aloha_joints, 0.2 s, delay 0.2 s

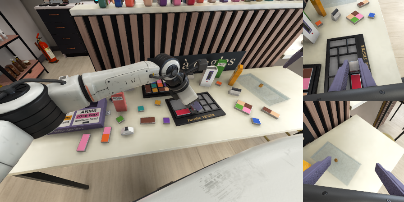R joints -30 65 72 105 -136 104 38, 283 -741 181, 26 -56 -79, -91 -42 0, 128. L joints 85 -16 -90 68 -85 53 -16, 370 -319 59, -8 -61 -79, -99 12 0, 28. Torso joints 265. Base. Camera 144 -28 433, 62 -24 -75, -35 -94 0
[1.485, -0.285, -1.564, 1.191, -1.492, 0.925, -0.271, 0.22, -0.527, 1.134, 1.263, 1.829, -2.376, 1.823, 0.655, 1.00, 0.265, 0.000, 0.000, 0.000]

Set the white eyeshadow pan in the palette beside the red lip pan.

[1.476, -0.289, -1.564, 1.178, -1.489, 0.927, -0.286, 0.19, -0.527, 1.134, 1.263, 1.828, -2.376, 1.822, 0.655, 1.00, 0.265, 0.000, 0.000, 0.000]
